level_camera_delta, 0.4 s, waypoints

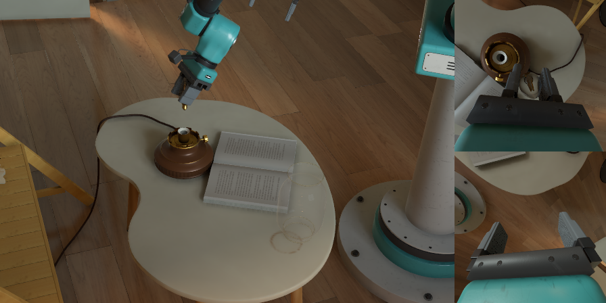R 150 960 1836, -31 93 -21, -94 -26 22, 94. L -76 1105 1623, -49 83 -25, -46 -1 89, 33. Camera 1265, 2 62 78, 100 -4 0

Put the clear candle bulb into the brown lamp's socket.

R500500500 L502504450499465499497
